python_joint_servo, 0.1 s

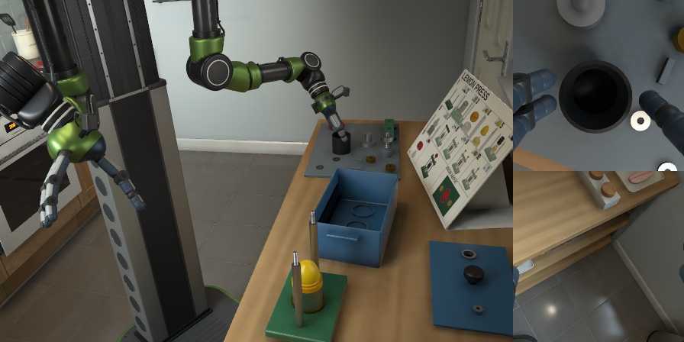R joints 33 -11 135 41 -105 53, 455 -355 333, 67 -24 -71, 1 -95 32, 126, tips 0 -75 146, 12 74 147, -12 74 147. L joints 80 -12 96 46 -88 48, 244 539 77, 26 31 -91, 77 -64 0, 66, tips 0 42 145, 12 -42 146, -12 -41 147. Torso joints 828. Base. Camera 1102 -579 707, -67 58 -47, 69 72 -9
right.servo_j([0.583, -0.193, 2.357, 0.720, -1.837, 0.921])
right.gripper.move(0.126)
right.move_thumb(0.000, -0.075, 0.146)
right.move_index(0.012, 0.074, 0.147)
right.move_middle(-0.012, 0.074, 0.147)
left.servo_j([1.400, -0.204, 1.668, 0.795, -1.544, 0.840])
left.gripper.move(0.066)
left.move_thumb(0.000, 0.042, 0.145)
left.move_index(0.012, -0.042, 0.146)
left.move_middle(-0.012, -0.041, 0.147)
torso.move(0.828)
base.move(0.000, 0.000, 0.000)

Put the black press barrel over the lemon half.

left.servo_j([1.382, -0.169, 1.616, 0.772, -1.559, 0.885])
left.move_thumb(0.000, 0.042, 0.146)
left.move_index(0.012, -0.041, 0.146)
